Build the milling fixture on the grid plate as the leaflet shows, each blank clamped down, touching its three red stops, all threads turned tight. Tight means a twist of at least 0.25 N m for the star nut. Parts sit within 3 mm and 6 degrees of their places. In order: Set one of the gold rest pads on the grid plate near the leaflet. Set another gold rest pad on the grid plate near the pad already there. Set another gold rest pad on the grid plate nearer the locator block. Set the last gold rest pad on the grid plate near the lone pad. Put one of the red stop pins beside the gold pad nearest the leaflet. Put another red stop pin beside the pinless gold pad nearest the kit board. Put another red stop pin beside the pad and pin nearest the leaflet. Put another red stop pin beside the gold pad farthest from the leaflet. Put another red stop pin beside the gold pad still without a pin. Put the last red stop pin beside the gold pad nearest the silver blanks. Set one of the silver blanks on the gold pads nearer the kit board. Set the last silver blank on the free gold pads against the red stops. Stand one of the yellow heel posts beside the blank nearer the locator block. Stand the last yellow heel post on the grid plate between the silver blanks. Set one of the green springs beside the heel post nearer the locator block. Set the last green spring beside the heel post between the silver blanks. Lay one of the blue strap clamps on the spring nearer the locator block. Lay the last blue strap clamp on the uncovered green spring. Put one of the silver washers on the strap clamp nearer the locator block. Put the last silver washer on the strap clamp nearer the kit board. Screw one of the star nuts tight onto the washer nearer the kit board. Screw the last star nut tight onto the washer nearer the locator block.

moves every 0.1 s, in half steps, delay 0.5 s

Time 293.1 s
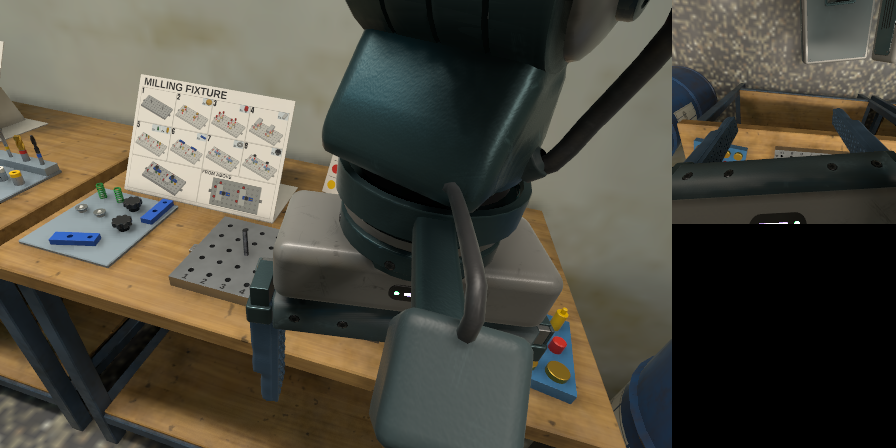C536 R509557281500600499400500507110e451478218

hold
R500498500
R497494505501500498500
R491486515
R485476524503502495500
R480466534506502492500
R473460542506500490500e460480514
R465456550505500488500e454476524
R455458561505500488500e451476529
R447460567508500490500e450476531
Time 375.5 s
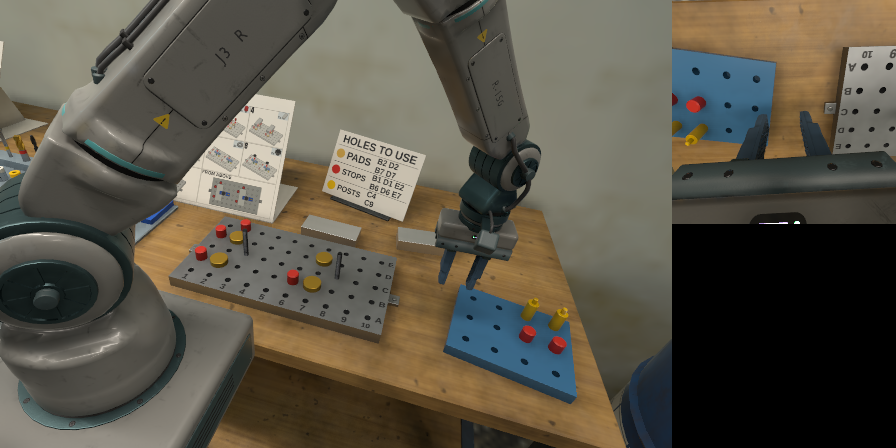C536 R562611363499600500402499519036e503489338

R605516474
R591524475501498498500
R572530482
R541532490
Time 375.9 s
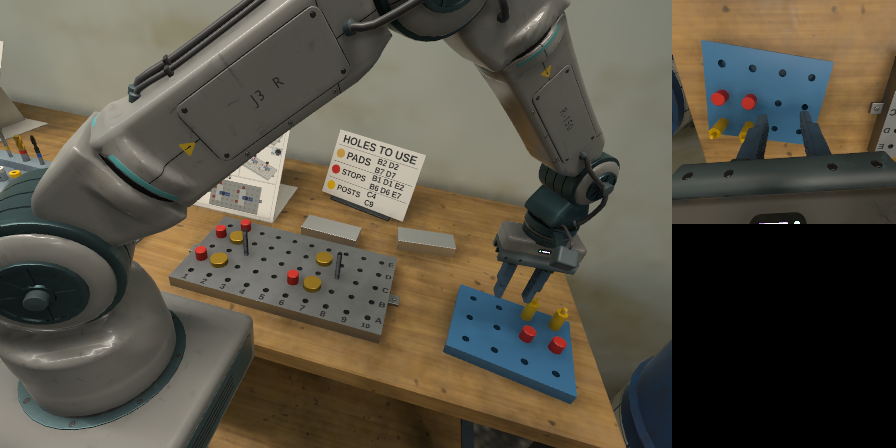C536 R585611358499600500401499517036e514500335

R516530498
R502518500
R500506500
hold
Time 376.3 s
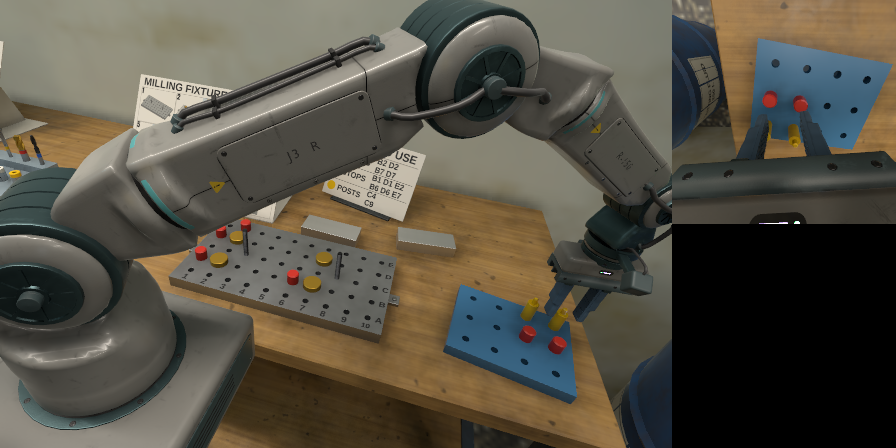C536 R605615353499600500401499515036e526518333

hold
R500526500
R500550500
R500560500
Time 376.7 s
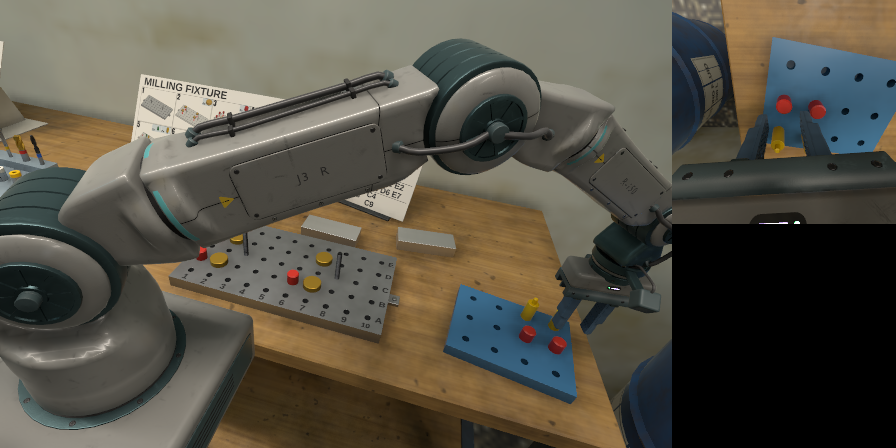C536 R608620352500600500401500515036e530526332

R500548500
R498528500
hold
R500500500
hold
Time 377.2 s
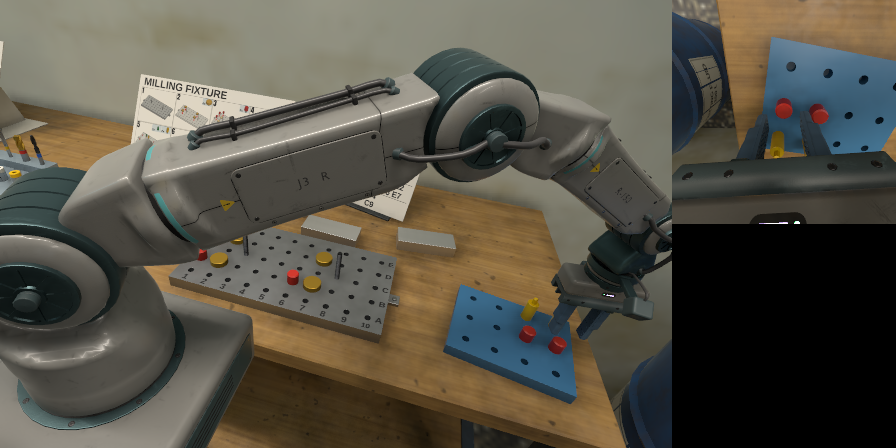C536 R608625352500600500401500515036e531529333

R500500500500500500476
R500500500
hold
hold
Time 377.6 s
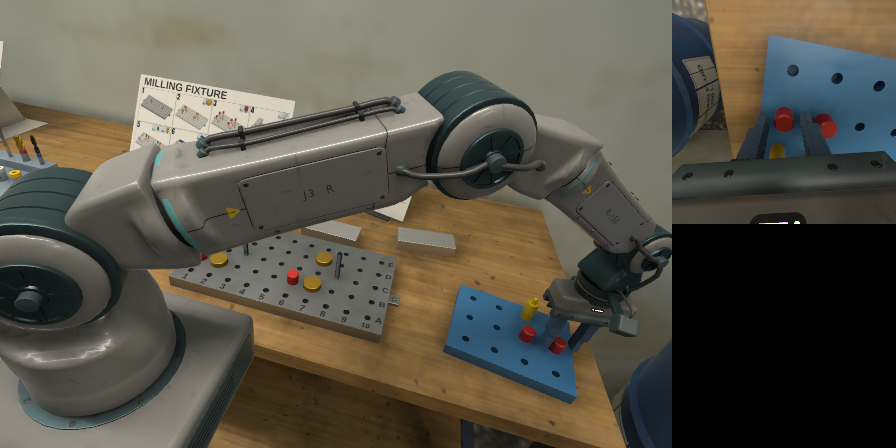C536 R608631352500600500401500515036e532533333

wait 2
R500476500
R494454501
R470438512
R442438525
R420444536498502500500
